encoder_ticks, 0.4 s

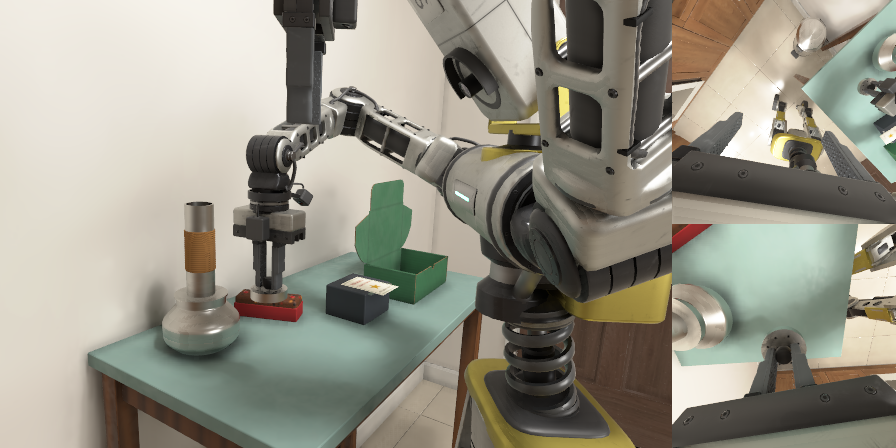R joints 120 38 -118 115 -72 73 1, 388 -138 185, 0 0 -100, -92 38 0, 20. L joints 156 37 -111 101 144 -103 60, 305 153 454, 0 0 -100, 0 -100 0, 110. Torso joints 485. Base. Camera 264 613 440, 2 -98 -20, -100 -3 3
3410,2475,703,3353,1231,2874,2059,20,3824,2471,783,3198,3684,878,2732,110,485,0,0,2048

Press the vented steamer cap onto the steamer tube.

3460,2506,748,3200,1300,3012,1897,0,3824,2471,783,3198,3684,878,2732,110,485,0,0,2048
